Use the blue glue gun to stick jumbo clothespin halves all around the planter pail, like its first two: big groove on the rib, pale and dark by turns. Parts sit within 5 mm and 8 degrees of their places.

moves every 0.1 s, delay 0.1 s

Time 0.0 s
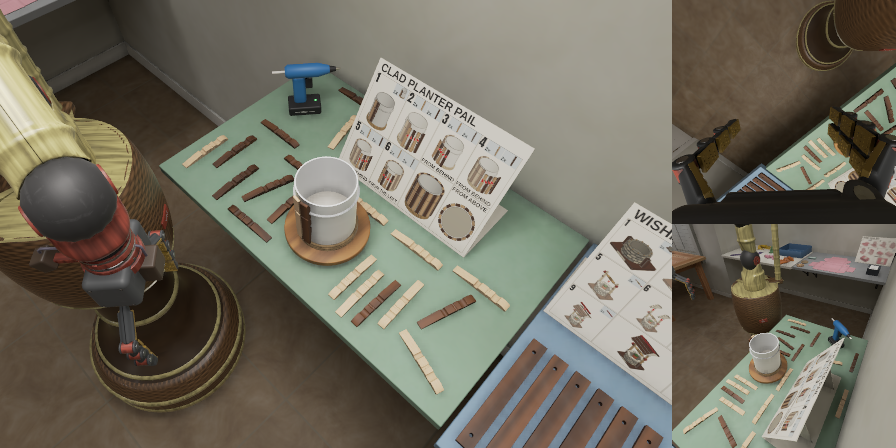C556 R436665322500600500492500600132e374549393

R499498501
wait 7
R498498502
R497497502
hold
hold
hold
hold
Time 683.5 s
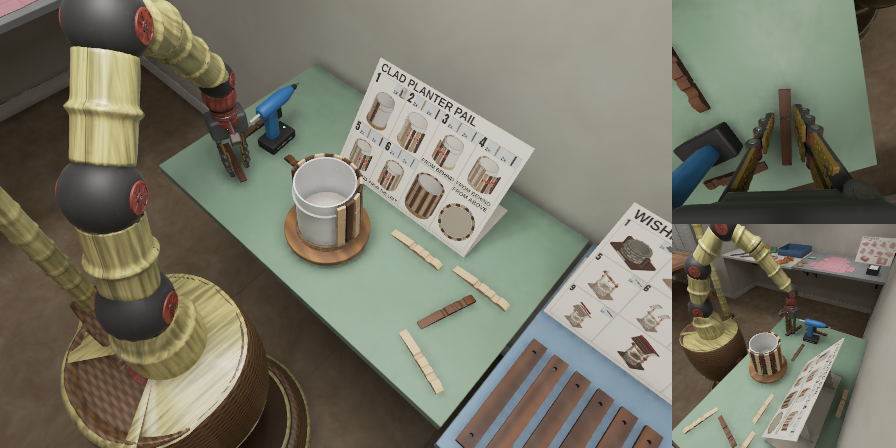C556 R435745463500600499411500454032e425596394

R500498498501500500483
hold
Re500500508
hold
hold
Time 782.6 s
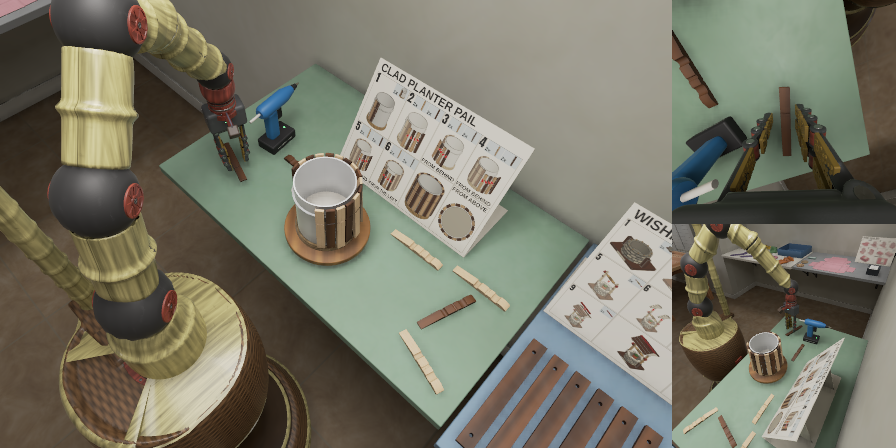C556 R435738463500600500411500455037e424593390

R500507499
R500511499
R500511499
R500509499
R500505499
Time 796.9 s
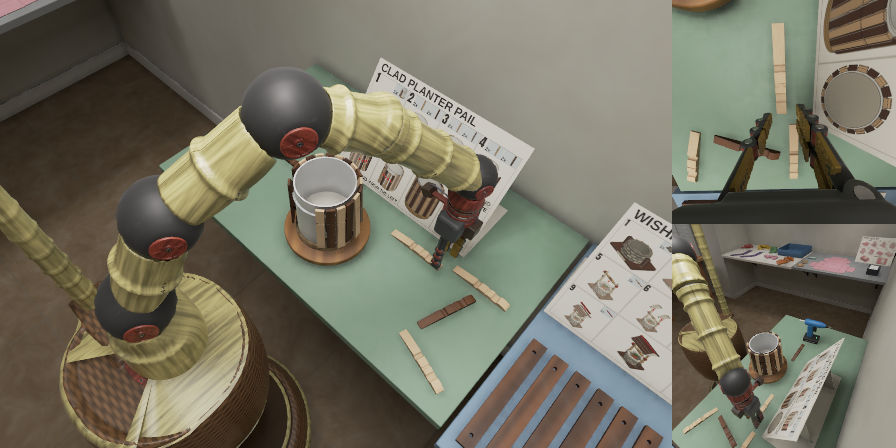C556 R562738389500600500569500573040e484604360

hold
R498503499500500500490e501509501
R497508498
R496514498
R498514499
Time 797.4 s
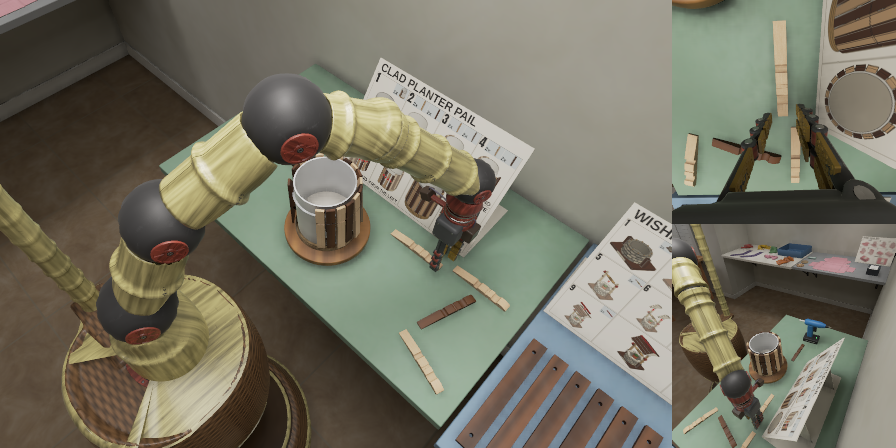C556 R562741389500600500569500573040e484606360

R498514499
R499508499
R499502500
hold
hold
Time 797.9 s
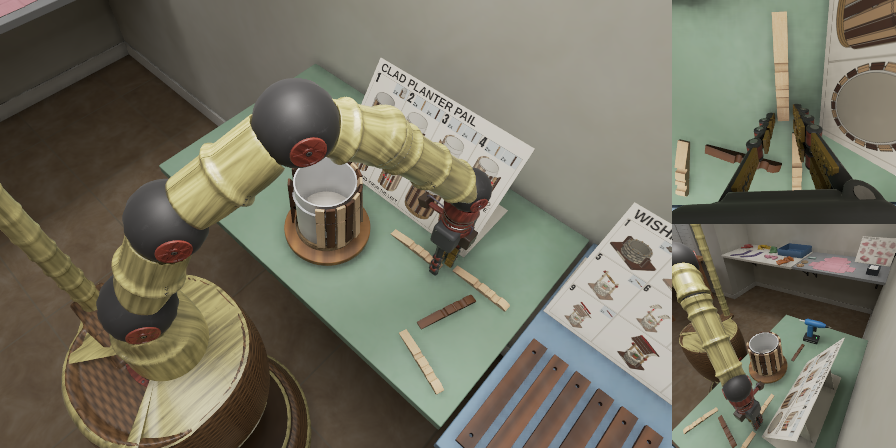C556 R562746389500600500569500573030e486609361

R499498500500500500488
hold
hold
hold
hold
hold
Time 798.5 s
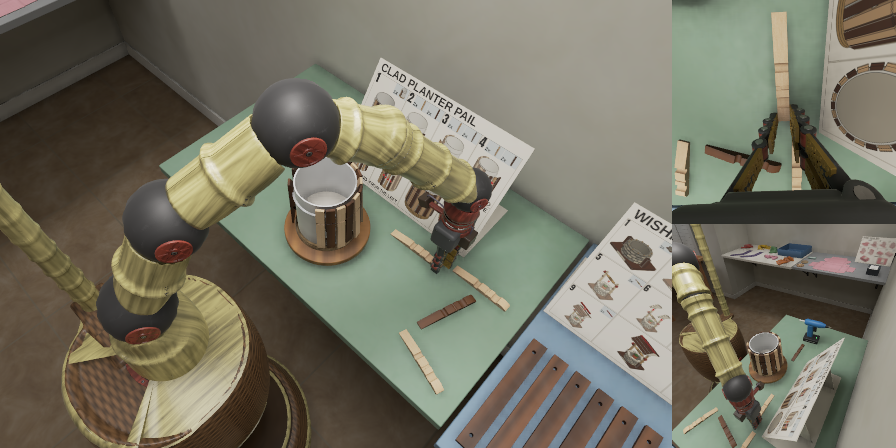C556 R562746389499600500569500573019e486609361

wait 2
R498492500
R498483500
R499468503
R499454507
R500443514
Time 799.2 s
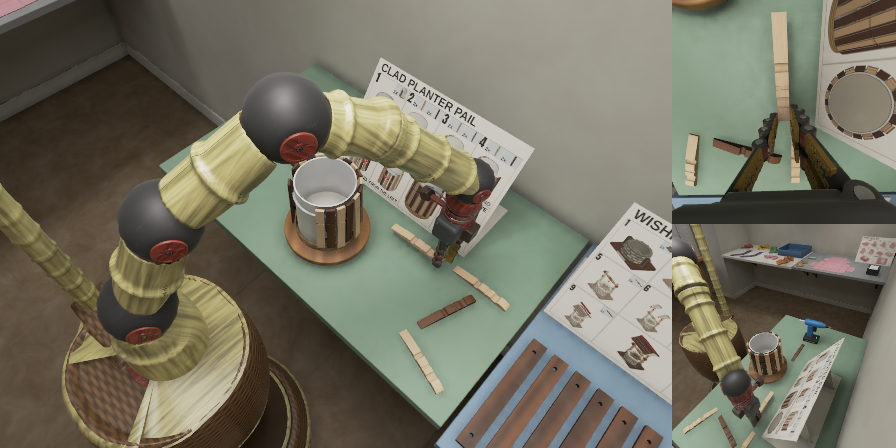C556 R561740389500600500569500573019e484606360

R500438518
R501435521
R501434521
R500434522
R499434522
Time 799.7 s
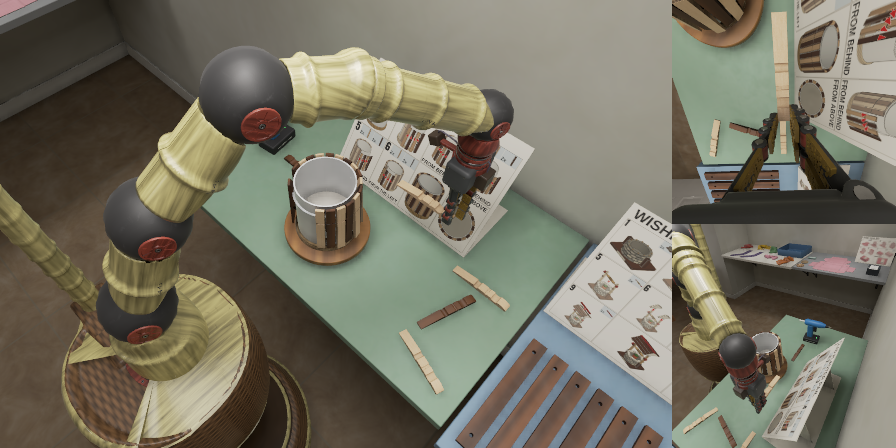C556 R562705399500600500569500573019e473597360

R498437522499499500500
R493443524499495499500
R480458528497486497500
R465472532496477494500
R452486535495470492500
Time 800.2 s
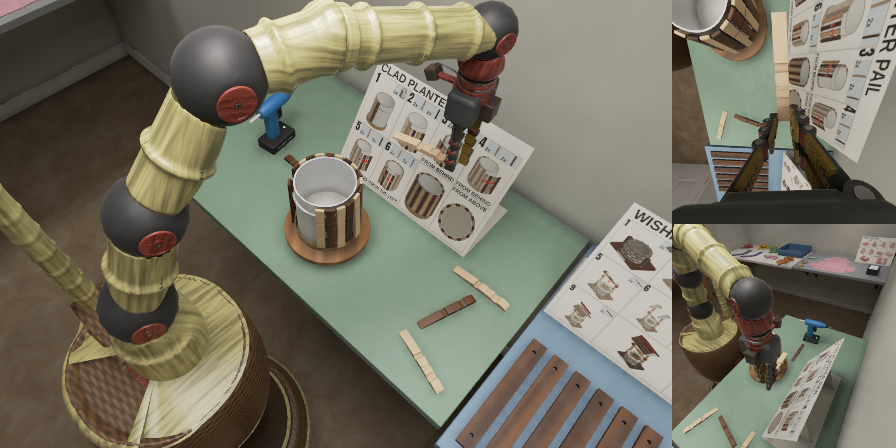C556 R559680410502600498562500579019e466592362

R446493537496465490500
R444498538497462489500
R445498538499462489500
R445499538500462489500
R445498538502462490500
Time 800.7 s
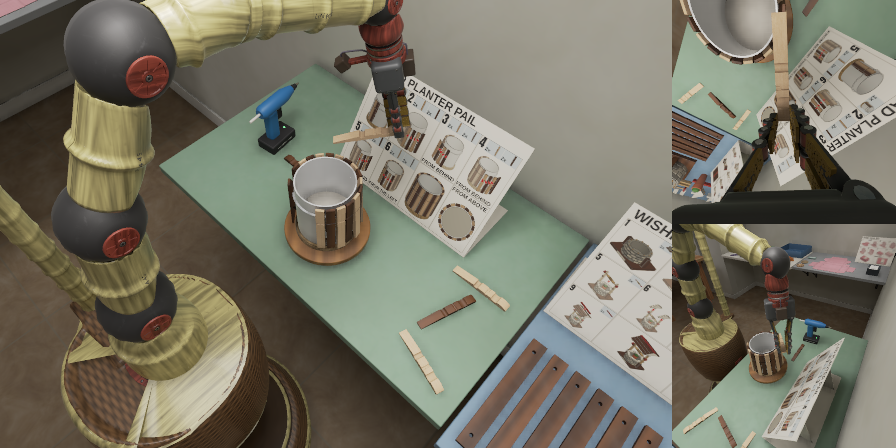C556 R529676432525597501497500600019e442583360

R445498538504462490500
R445498537506462490500
R444499537507463491500
R444500536508463493500
R443506534509465494500
